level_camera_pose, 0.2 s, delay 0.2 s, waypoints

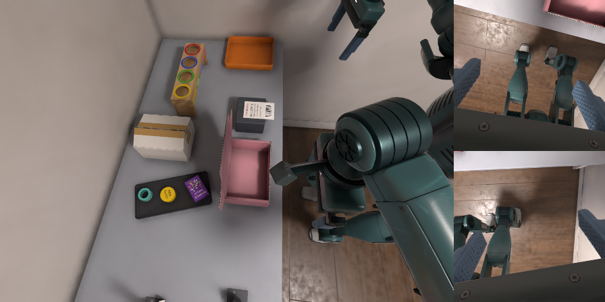R 297 437 541, -17 98 -1, -7 0 100, 110. L 148 400 100, 5 100 -1, 10 0 100, 110. Base. Camera 756, -4 91 42, 100 5 0
R574609385483598499493500600110 L537600275505600499510500600110 B500500500

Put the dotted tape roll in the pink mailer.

B532500500
